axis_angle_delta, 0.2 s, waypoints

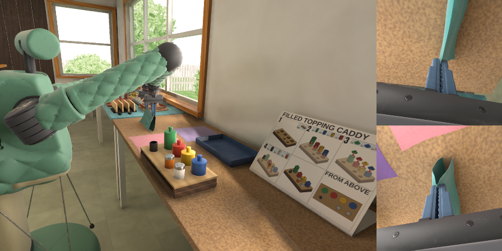R 661 185 897, 0 0 -100, -100 7 0, 2. L 676 384 896, -1 0 -100, -100 7 1, 2. Base. Camera 216 -1124 1235, 46 84 -29, 89 -46 5

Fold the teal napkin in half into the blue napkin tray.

right position: 1.5 0.0 -0.9; rotation: 0.20 -0.98 -0.07 0.2; gripper: 0.3
left position: 1.5 0.1 -0.8; rotation: 0.19 -0.98 0.10 0.1; gripper: 0.1
base: 0.0 0.0 0.0
